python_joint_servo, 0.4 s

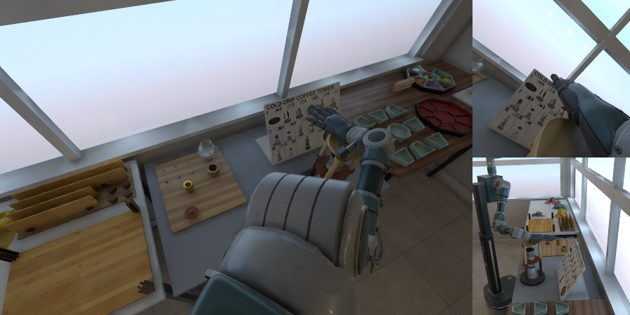R joints -26 18 94 82 81 -64 -62, 74 -702 268, 40 -26 -88, 72 -51 48, 28, tips 56 104 74, 26 141 100, 4 153 102, -17 145 97, -40 123 85. Torso joints 852. Base. Head -61 53. Camera 84 -71 846, 29 -53 -80, -88 -48 0
arm.servo_j([-0.457, 0.313, 1.645, 1.435, 1.414, -1.118, -1.090])
arm.gripper.move(0.028)
arm.move_thumb(0.056, 0.104, 0.074)
arm.move_index(0.026, 0.141, 0.100)
arm.move_middle(0.004, 0.153, 0.102)
arm.move_ring(-0.017, 0.145, 0.097)
arm.move_little(-0.040, 0.123, 0.085)
torso.move(0.852)
base.move(0.000, 0.000, 0.000)
head.move(-1.070, 0.921)

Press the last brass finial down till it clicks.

arm.servo_j([-0.542, 0.258, 1.698, 1.525, 1.561, -1.298, -1.146])
arm.move_thumb(0.055, 0.104, 0.074)
arm.move_index(0.027, 0.144, 0.096)
arm.move_middle(0.005, 0.153, 0.102)
head.move(-1.069, 0.921)
